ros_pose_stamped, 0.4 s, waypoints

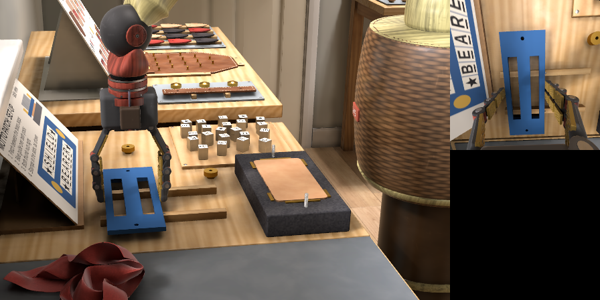R 656 375 23, 0 0 -100, -99 -16 0, 92. Camera 527 1555 555, -2 -93 -36, -100 2 1
pose: {position: {x: 0.6561, y: 0.3750, z: 0.0233}, orientation: {x: 0.761, y: -0.649, z: -0.001, w: 0.001}}
gripper: {position: 0.0917}

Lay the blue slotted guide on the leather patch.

pose: {position: {x: 0.6516, y: 0.3747, z: 0.0650}, orientation: {x: 0.761, y: -0.649, z: -0.001, w: 0.001}}
gripper: {position: 0.0838}
